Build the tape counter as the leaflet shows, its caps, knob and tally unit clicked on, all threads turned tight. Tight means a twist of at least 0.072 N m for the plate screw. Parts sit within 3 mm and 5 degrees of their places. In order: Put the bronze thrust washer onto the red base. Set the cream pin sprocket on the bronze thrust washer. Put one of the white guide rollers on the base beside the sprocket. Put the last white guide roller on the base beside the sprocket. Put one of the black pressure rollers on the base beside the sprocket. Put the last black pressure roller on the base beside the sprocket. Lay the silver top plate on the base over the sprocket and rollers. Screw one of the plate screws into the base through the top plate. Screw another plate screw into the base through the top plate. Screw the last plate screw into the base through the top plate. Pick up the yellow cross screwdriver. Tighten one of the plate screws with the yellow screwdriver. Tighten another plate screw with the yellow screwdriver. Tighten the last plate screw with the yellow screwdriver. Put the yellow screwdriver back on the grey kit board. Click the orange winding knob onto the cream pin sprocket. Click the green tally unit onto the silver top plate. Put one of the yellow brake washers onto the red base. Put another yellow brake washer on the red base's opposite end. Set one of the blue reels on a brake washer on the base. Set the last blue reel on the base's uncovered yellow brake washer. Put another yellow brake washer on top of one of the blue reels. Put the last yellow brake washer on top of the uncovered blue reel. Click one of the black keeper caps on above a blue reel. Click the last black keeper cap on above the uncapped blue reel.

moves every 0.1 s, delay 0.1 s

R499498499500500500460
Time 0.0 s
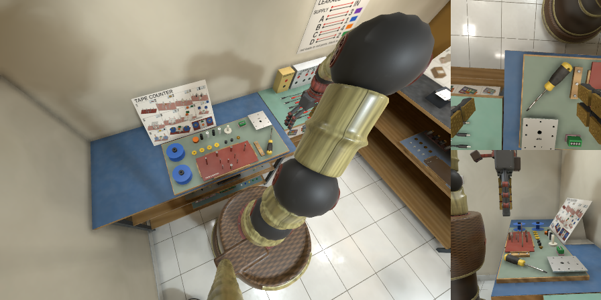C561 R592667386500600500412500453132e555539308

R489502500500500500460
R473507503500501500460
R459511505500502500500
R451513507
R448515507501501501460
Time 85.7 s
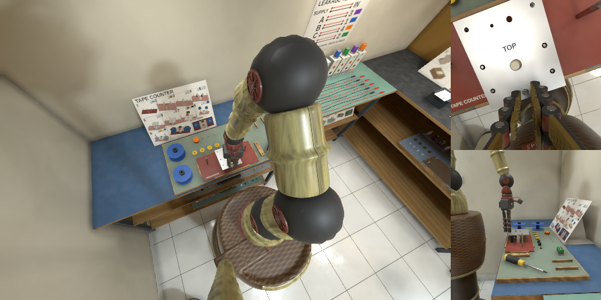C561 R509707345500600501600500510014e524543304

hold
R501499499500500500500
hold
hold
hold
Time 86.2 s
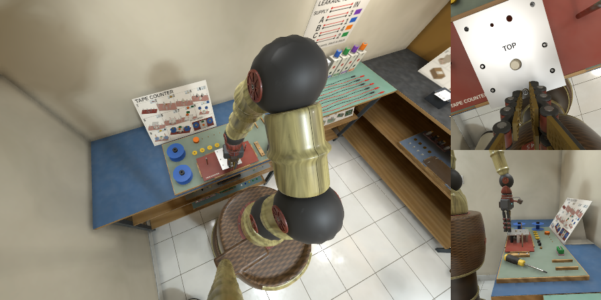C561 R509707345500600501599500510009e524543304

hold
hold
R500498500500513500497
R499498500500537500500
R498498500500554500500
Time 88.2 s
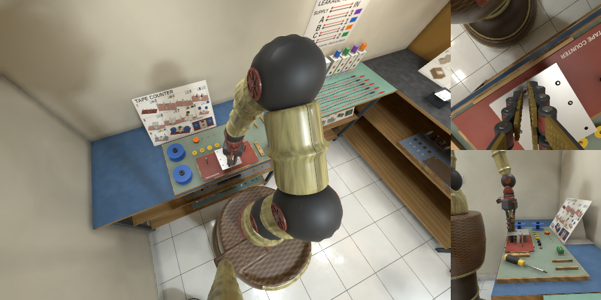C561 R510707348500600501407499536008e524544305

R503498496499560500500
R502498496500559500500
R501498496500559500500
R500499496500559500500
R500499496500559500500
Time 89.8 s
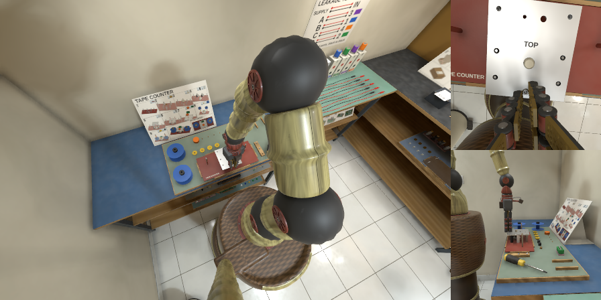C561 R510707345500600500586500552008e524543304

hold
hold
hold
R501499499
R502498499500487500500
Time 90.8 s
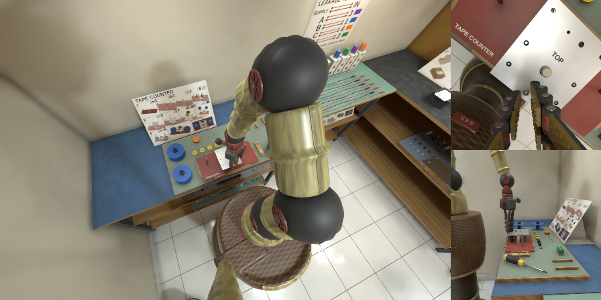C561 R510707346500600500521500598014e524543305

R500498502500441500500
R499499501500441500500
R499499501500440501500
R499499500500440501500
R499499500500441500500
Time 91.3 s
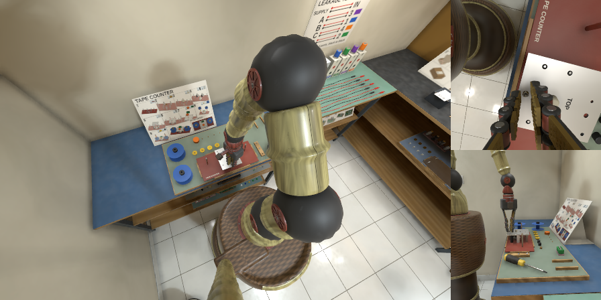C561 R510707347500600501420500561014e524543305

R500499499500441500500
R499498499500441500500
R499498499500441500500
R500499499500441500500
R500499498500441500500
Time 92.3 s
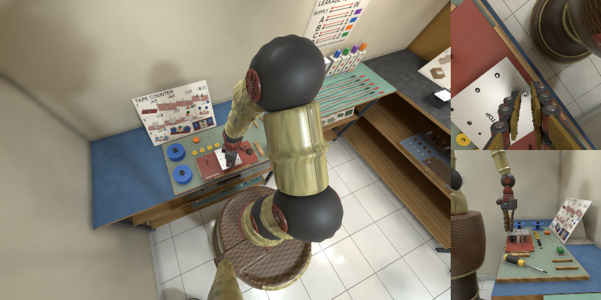C561 R508707346500600500502500400014e523543305

R501499497500441500500
R502499498500441500500
R503499498500441500500
R503499498500441500500
R503499498500441500500
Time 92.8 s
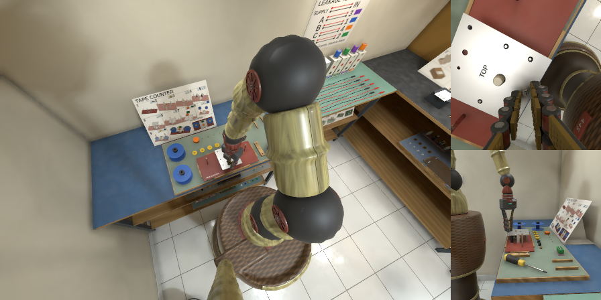C561 R509707345500600500591500458014e523543304

R503499498500454500500
R502499498500478500500
R502499499500494500500
hold
hold
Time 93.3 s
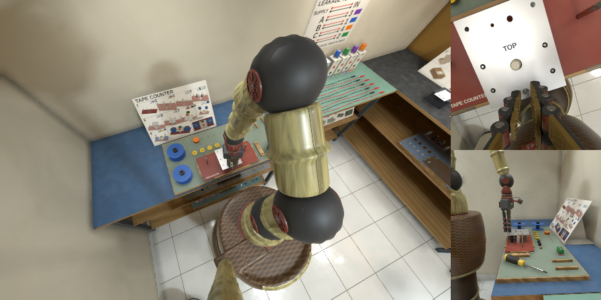C561 R509707345500600501599499511014e524543304

R500499499500501500493
hold
hold
hold
hold
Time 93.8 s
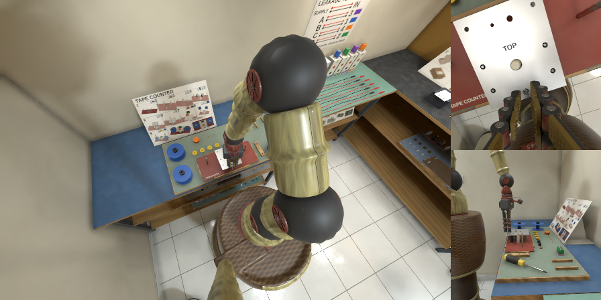C561 R509707345501600501599499510013e523543304

hold
hold
hold
R500498500500513501497
R499498500500537501500
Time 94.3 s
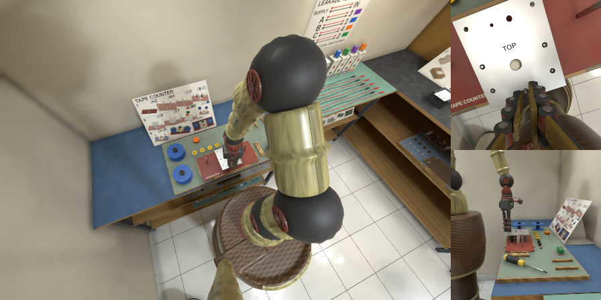C561 R509707345500600500600500502008e523543304

R498498500500554500500
R498499501500559500500
R499499502500559500500
R500499502500559500500
R501499502501559500500
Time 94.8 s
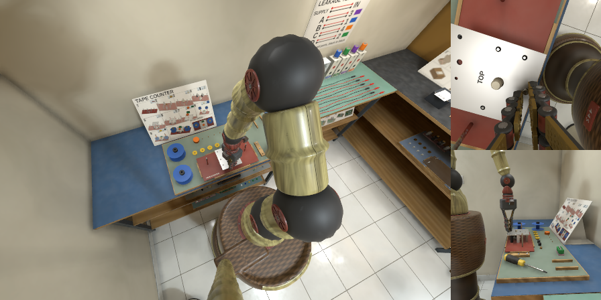C561 R508707346500600500550500413008e523543305

R501499502501559500500
R502499502500559500500
R503499502500560501500
R503498502500560500500
R504499501500559500500
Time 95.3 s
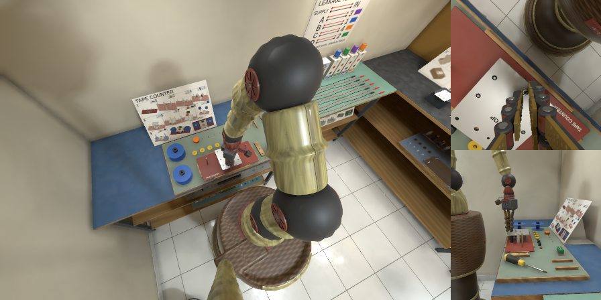C561 R508707347500600500443500418008e523544306

R504498501500559500500
R504498500500559500500
R504498499500559500500
R504498498500559499500
R504498498500559499500
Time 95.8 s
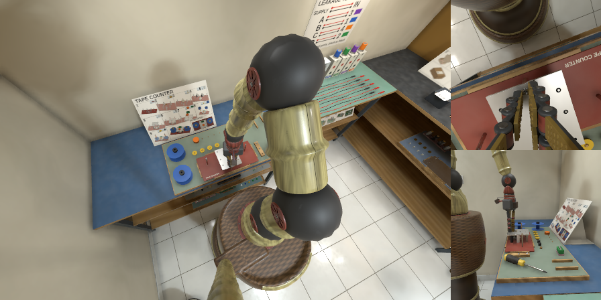C561 R509707348500600501401500515008e523544306

R503498497500559500500
R503498496500559500500
R502498496500560500500
R501498496500560500500
R501499496500559500500
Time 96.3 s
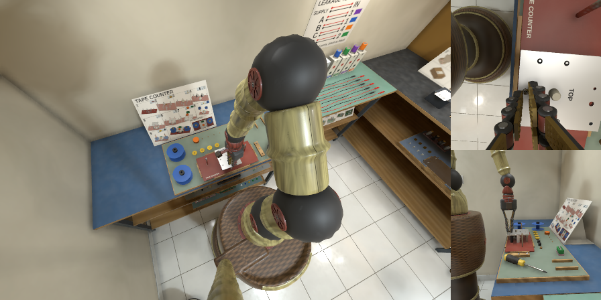C561 R511707347500600501471500596008e524544305

R500499496500559500500
R499499496500559500500
R498499496500559500500
R498499497500559501500
R498499498500546501500
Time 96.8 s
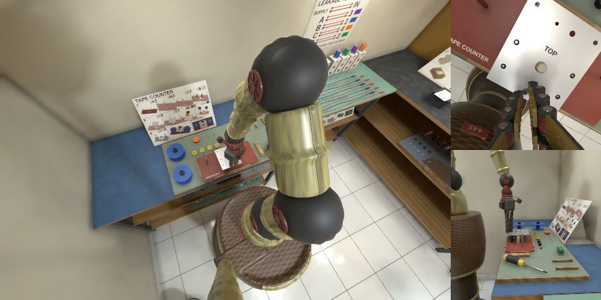C561 R510707345500600500574500568008e524543304

R499499499500522500500
hold
hold
hold
R500499500500500501506
hold
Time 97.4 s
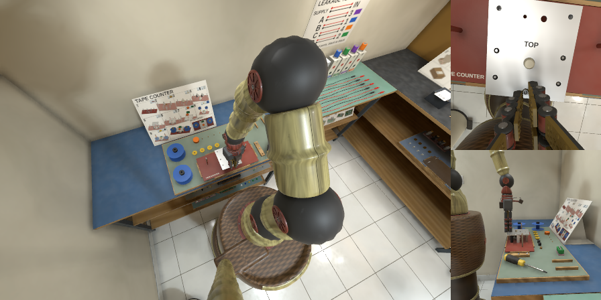C561 R510707345500600500585500552008e524543305

hold
hold
R501499499
hold
R502498500501486500500
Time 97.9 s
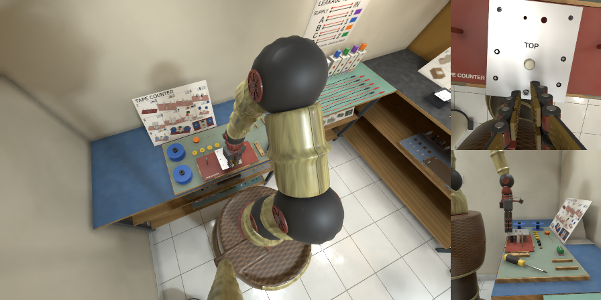C561 R510707345500600500586500552014e524543304

R502498501500462500500
R502498501500447500500
R501498502500442500500
R501498502500441500500
R500498503500441500500
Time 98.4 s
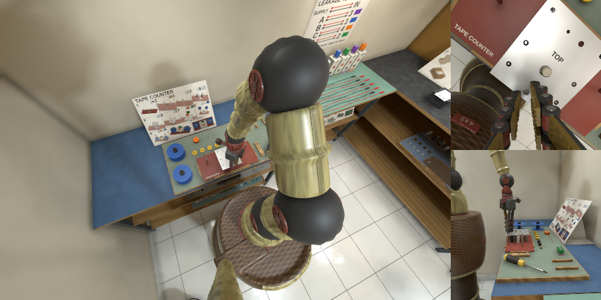C561 R510707346500600500521500598014e524543304

R500498502500441500500
R500498501500440500500
R500499500500440500500
R499499500500441500500
R499499500500441500500
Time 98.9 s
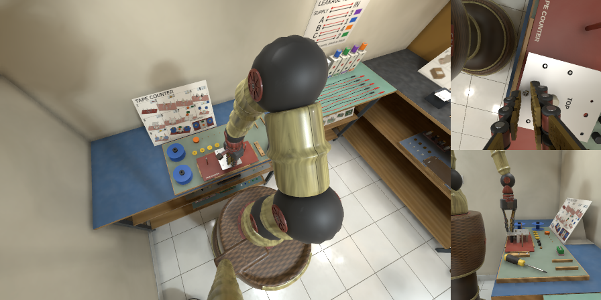C561 R510707347500600501421500561014e524543305

R499499500500441500500
R499499499500441500500
R499498499500441500500
R500498499500441500500
R500499498500441500500
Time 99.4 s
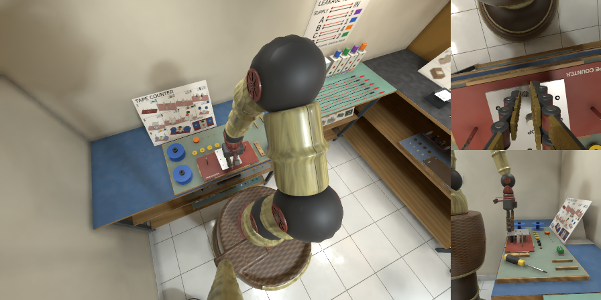C561 R509707347500600501411500455014e524543305

R500499498500441500500
R500499498500441500500
R500499498500441500500
R500499497500441500500
R500498497500441500500
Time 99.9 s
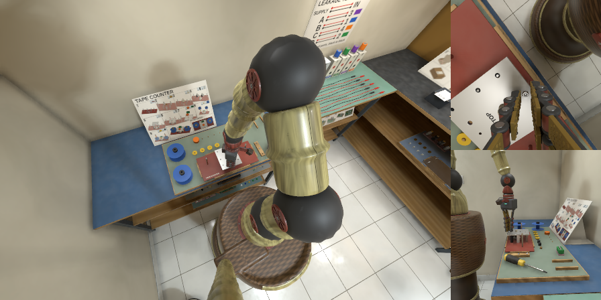C561 R508707346500600501502501400014e523543305

R501499497500441500500
R502499497500440500500
R503499497500440500500
R503499498500441500500
R503500498500441500500
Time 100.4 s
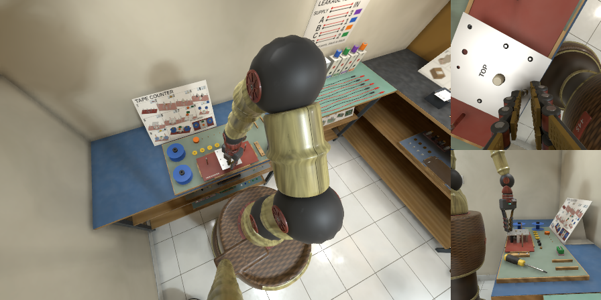C561 R509707345500600500591500459014e523543304

R503500499500454500500
R502499499500478500500
hold
hold
R501499500500501500494
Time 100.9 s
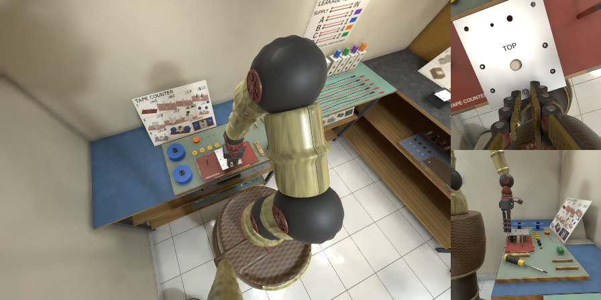C561 R509707345500600500599500510014e524543304

hold
hold
hold
hold
R501498499500500500497
hold
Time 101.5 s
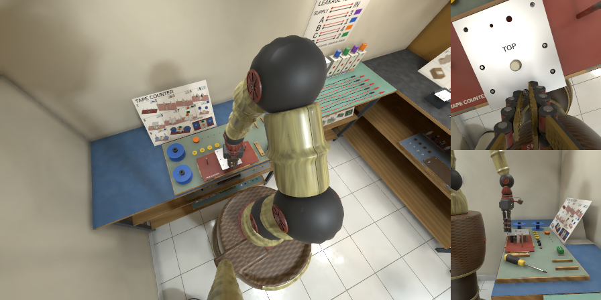C561 R509707345500600500599500510008e524543304

hold
R501498499500504500500
R500498499500525500500
R498498499500547500500
R498498500500557500500
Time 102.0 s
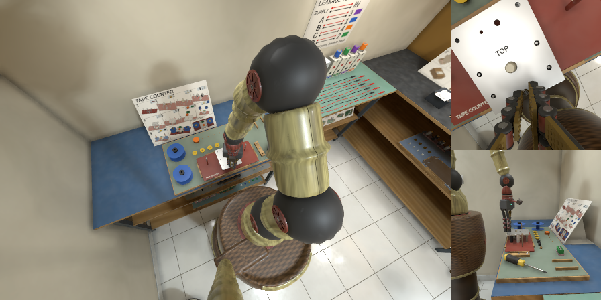C561 R509707345500600500596500474008e523543304

R498498500501559500500
R499498501501559500500
R500498501500559501500
R500498502500559501500
R501498502500559500500
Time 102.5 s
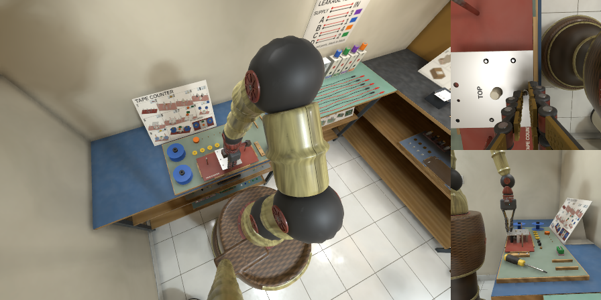C561 R508707346500600501519501402008e523544305

R502498502500560500500
R502498502500560500500
R503498501500559500500
R503498501500559500500
R504498500500559500500
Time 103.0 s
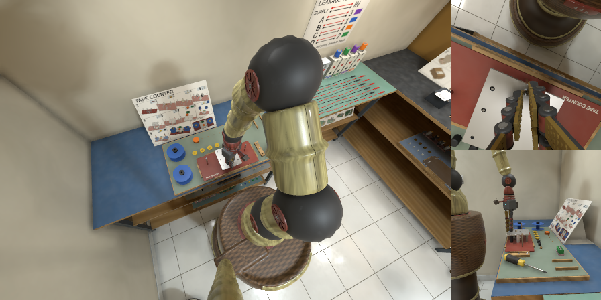C561 R508707347500600500419500441008e523544305

R504498500500559500500
R504498499500560500500
R504498498500560500500
R504498498500559500500
R503498497500559500500
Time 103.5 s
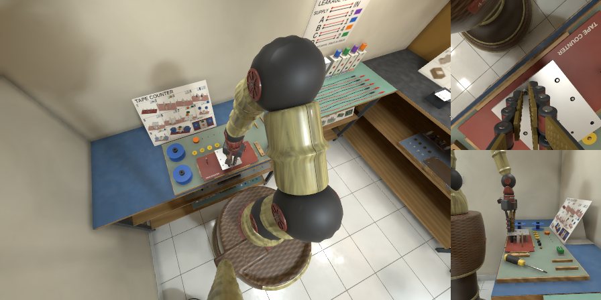C561 R510707348500600500412499547008e524544305

R503498497500559500500
R502498496500559500500
R501498496500559500500
R501498496500560500500
R500498496500560500500
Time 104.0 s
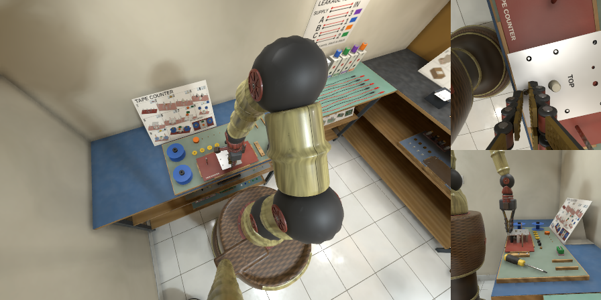C561 R511707346500600501504499600008e524544305

R499498496500559500500
R499498496500559500500
R499498497500555501500
R499498498500534501500
R500498499500512500500
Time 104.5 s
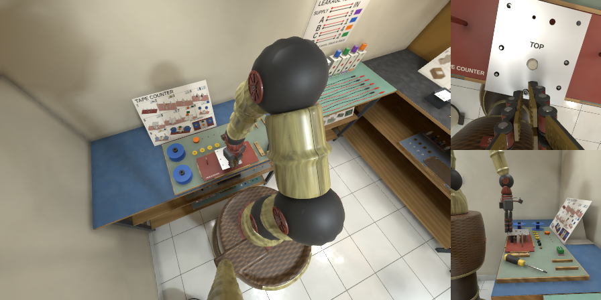C561 R510707345500600501585500553008e524543304

hold
hold
R501498499500499500506
hold
hold
hold
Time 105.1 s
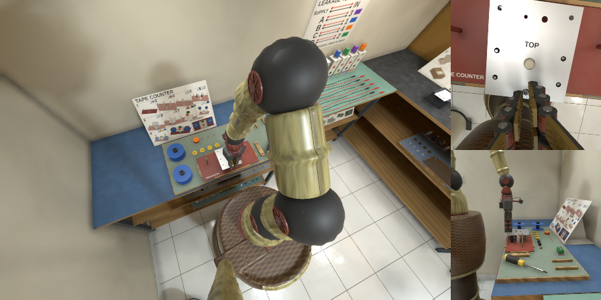C561 R510707345501600501585499552011e524543304

R501499500500496501500
R501499501500476501500
R502498502500453500500
R502498502500443500500
R501497502500441500500
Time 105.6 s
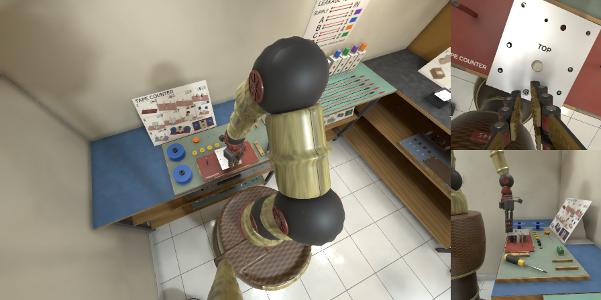C561 R510707346500600501552500586014e524543304

R501497502500441500500
R500498502500441500500
R500499502500441500500
R499499501500440500500
R499498500500440500500
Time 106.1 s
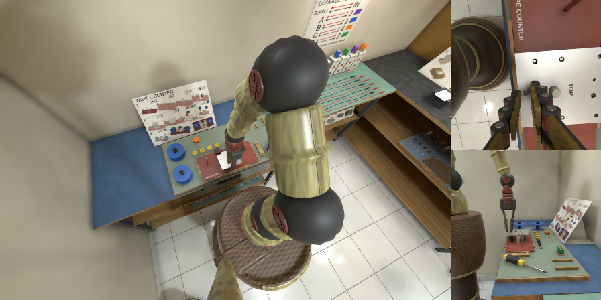C561 R510707347500600501445500584014e524543305

R499498500500441500500
R499499500500441500500
R499499499500441500500
R499499499500441500500
R500499499500441500500
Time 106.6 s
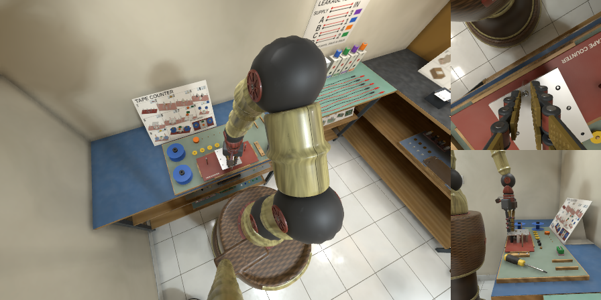C561 R509707347500600501401500487014e524543305

R500499499500441500500
R500499498500441500500
R499498498500441500500
R500498497500441500500
R500499497500441500500
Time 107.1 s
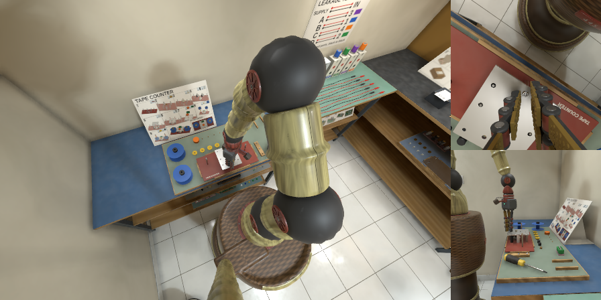C561 R508707347500600501469501405014e523543304

R501499497500441500500
R501499497500441500500
R501499497500441500500
R502499498500441500500
R503500498500440500500
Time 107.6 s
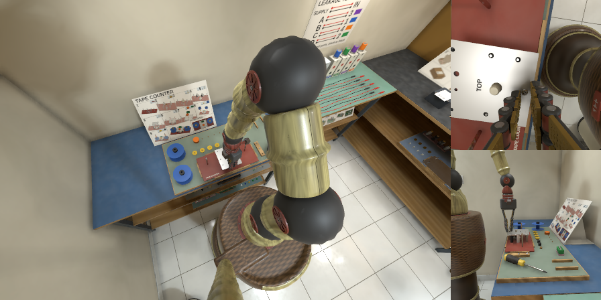C561 R508707345500600500572500431014e523543304

R503500498500440500500
R503499498500445500500
R503499498500466500500
R502499499
hold
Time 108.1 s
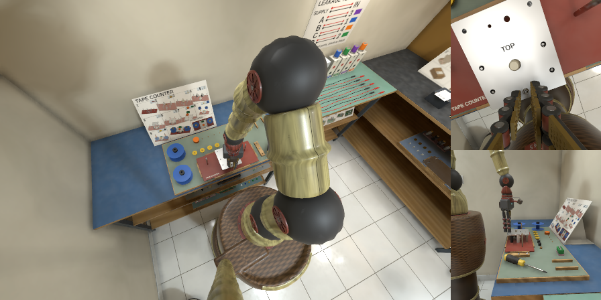C561 R509707345500600501599500510014e524543304

R501499500500500500500
hold
R501499500500500500493
hold
hold
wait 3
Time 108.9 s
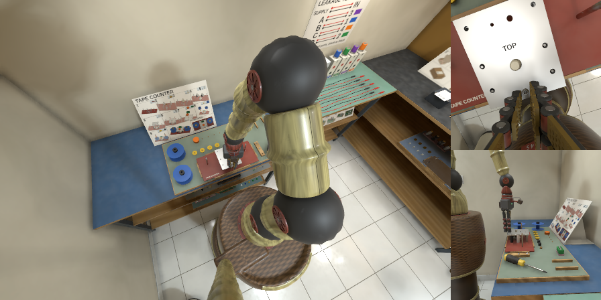C561 R509707345500600500599500510009e524543304

hold
R501498499500500500497
R501498499500504500500
R500498499500523500500
R499499500500544501500
